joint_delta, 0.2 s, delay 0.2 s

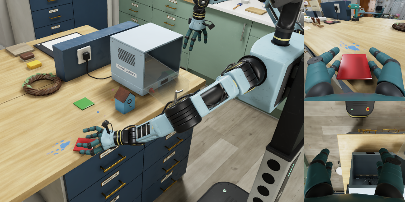R joints 134 17 -129 87 -44 76 138, 485 -83 249, -2 0 -100, -1 100 0, 112, tips 19 -66 131, 19 66 131, -19 66 131, -19 -66 131. L joints 45 83 -93 90 -31 -52 -130, 489 626 30, 77 59 -25, 61 -80 0, 68, tips 19 42 131, 19 -42 131, -19 -44 131, -19 44 131. Torso joints 748. Camera -300 1149 889, 53 -62 -57, -73 -68 5

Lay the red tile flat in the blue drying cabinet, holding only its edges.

R500501500501500500500500i500500500 L506516507519510504484501t500500500i500499500m500505500r500495500
